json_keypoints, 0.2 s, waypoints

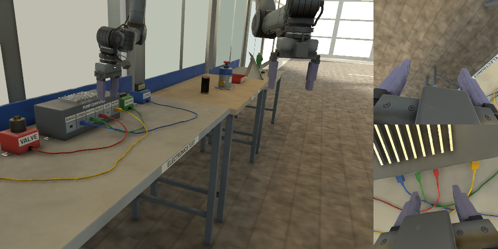R 323 -342 134, -3 -8 -100, -91 41 0, 63. L 607 231 257, 0 0 -100, 0 -100 0, 94. Base. Camera 1411 -63 404, -95 2 -32, 0 100 5
{"right": {"points": [326.9, -332.5, 253.8, 361.0, -358.5, 134.3, 285.1, -324.7, 134.2]}, "left": {"points": [607.4, 230.8, 376.7, 607.4, 173.8, 256.7, 607.4, 287.8, 256.7]}, "base": [0.0, 0.0, 0.000]}

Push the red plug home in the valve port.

{"right": {"points": [332.5, -326.4, 281.8, 380.7, -358.8, 162.3, 276.6, -312.3, 162.1]}, "left": {"points": [607.4, 230.6, 376.7, 607.4, 173.7, 256.7, 607.4, 287.7, 256.7]}, "base": [-0.1, -0.1, 0.000]}
